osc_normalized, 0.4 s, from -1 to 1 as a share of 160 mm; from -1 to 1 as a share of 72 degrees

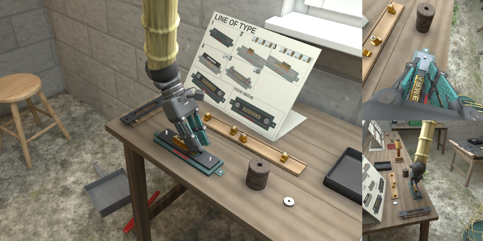R 706 -371 820, -3 -58 -81, -100 6 0, 22. Base. Camera 150 -764 1416, 62 50 -61, 63 -77 0

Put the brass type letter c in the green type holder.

[0.173, -0.100, 0.196, 0.001, -0.064, 0.191, 0.61, 0.000, 0.000, 0.000]
